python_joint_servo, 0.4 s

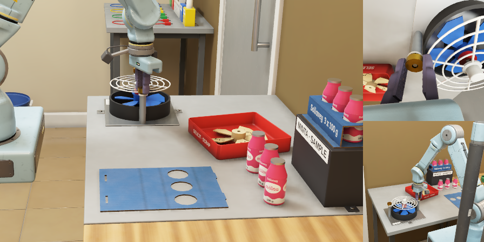R joints -17 27 7 123 -15 36 -6, 441 163 105, 0 0 -100, -43 90 0, 25. Torso joints 517. Base. Camera 319 -1387 572, 14 93 -34, 99 -14 4
arm.servo_j([-0.300, 0.464, 0.129, 2.139, -0.265, 0.632, -0.109])
arm.gripper.move(0.025)
torso.move(0.517)
base.move(0.000, 0.000, 0.000)

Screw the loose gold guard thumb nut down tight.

arm.servo_j([-0.492, 0.486, -0.127, 2.098, -0.053, 0.658, 0.591])
arm.gripper.move(0.013)
